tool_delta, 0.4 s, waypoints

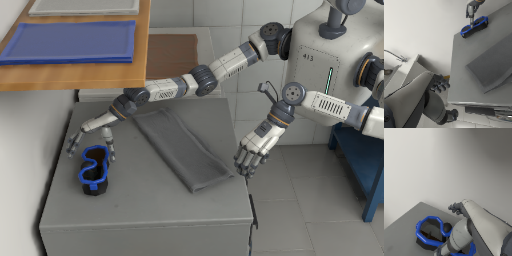R -287 807 940, -15 89 -43, -97 -22 -11, 96, tips 15 -12 123, 21 106 124, 4 106 125, -13 107 122, -28 102 103. L 160 777 873, 0 100 -1, 86 0 52, 56, tips 15 -12 124, 21 -82 125, 4 -82 125, -12 -83 122, -28 -85 109. Camera 891, 0 60 80, 100 0 0

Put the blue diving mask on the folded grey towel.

R484491540500500500500t500500500i500500500m500500500r500500500l500502498 L500500500500500500501t500500500i500500500m500500500r500500500l500500500
